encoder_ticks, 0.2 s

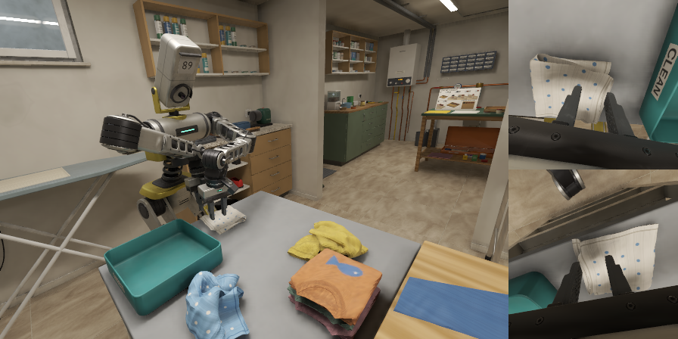R joints 105 32 -119 137 76 -71 124, 292 -113 60, 14 -4 -99, 31 95 0, 36. L joints 76 -16 -83 63 80 -98 -123, 379 -143 61, -13 5 -99, -35 -94 0, 35. Torso joints 340. Base. Camera 926 -660 460, -56 77 -31, 82 56 -7
3245,2413,693,3611,2912,1243,3463,36,2912,1869,1101,2760,2956,937,653,35,340,0,0,2048

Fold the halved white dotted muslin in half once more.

3249,2459,673,3644,2890,1241,3452,36,2910,1823,1099,2709,2950,944,648,37,340,0,0,2048
